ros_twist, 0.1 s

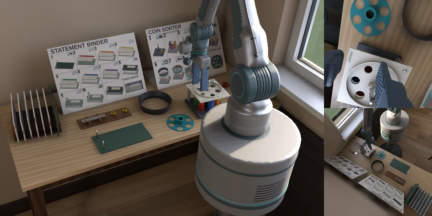R 445 -17 163, 1 -1 -100, 100 5 1, 56. Base. Camera -826 689 1076, 74 -32 -59, -37 -93 3

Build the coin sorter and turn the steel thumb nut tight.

twist: {linear: {x: -0.058, y: 0.175, z: -0.175}, angular: {x: 0.02, y: 0.00, z: 0.11}}
gripper: {position: 0.056}
cmd_vel: {linear: {x: 0.000, y: 0.000}, angular: {z: 0.00}}
